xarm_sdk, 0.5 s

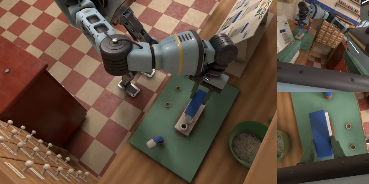R 621 -275 948, 3 -43 -90, -100 -5 -1, 37. L 402 265 1110, 4 -100 -7, -98 -5 18, 110. Base. Camera 684 -595 1674, -32 27 -91, 80 59 -11
right.set_servo_cartesian([621.4, -274.7, 947.7, -179.2, -25.8, -87.4])
right.set_gripper_position(286)
left.set_servo_cartesian([402.1, 265.2, 1110.3, 111.3, -78.9, -18.9])
left.set_gripper_position(850)
base.move(0.0, 0.0, 0.0)

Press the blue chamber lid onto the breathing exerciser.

right.set_servo_cartesian([622.0, -274.2, 946.7, -179.5, -25.5, -87.3])
right.set_gripper_position(417)
left.set_servo_cartesian([403.8, 265.0, 1109.9, 111.1, -78.9, -18.8])
